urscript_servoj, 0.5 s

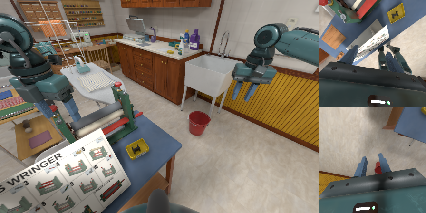R joints 105 51 -95 81 99 -99 46, 518 -320 353, 0 1 -100, 27 96 1, 34. L joints 112 64 -92 114 -74 103 43, 389 283 378, 0 1 -100, -15 -99 -1, 79. Torso joints 498. Base. Camera 115 -1 624, 79 -1 -62, -1 -100 0
servoj([1.8382, 0.8862, -1.6529, 1.4195, 1.7297, -1.7197, 0.8083]) # right
rq_move(177) # right
servoj([1.9585, 1.1158, -1.6051, 1.9916, -1.2912, 1.7927, 0.7482]) # left
rq_move(71) # left
set_torso([0.498])
set_base([0.000, 0.000, 0.0000])

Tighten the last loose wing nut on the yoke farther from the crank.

halt
